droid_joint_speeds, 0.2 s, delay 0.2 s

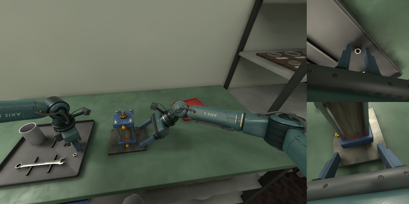R joints 66 35 -86 84 -63 43 -64, 493 -12 29, 0 79 -62, 100 -1 0, 85. L joints 100 44 -125 92 -83 63 -12, 484 265 16, -1 1 -100, -83 -55 0, 28. Torso joints 410. Base. Camera 113 -11 501, 79 -10 -61, -13 -99 0

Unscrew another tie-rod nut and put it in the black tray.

[0.01, 0.01, 0.00, 0.01, 0.00, 0.00, 0.01, 0.23, 0.43, 0.08, 0.01, 0.16, 0.22, 0.30, -0.43, 0.75, -0.006, 0.000, 0.000, 0.00]
